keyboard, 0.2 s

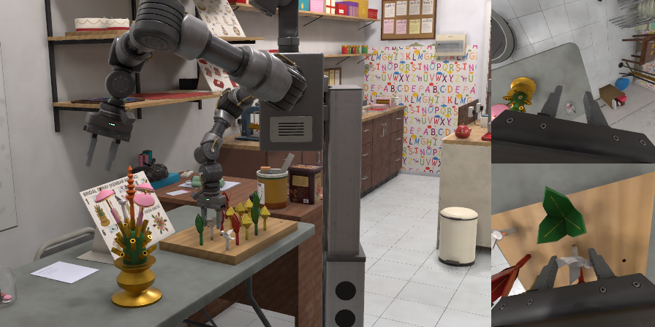R -144 666 2195, -1 100 0, -85 -1 53, 57. L -378 273 1443, -29 95 -14, -84 -32 -45, 41. Base. Camera 769, 0 19 98, 100 2 0

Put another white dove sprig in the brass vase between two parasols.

R> r33 q2 x10
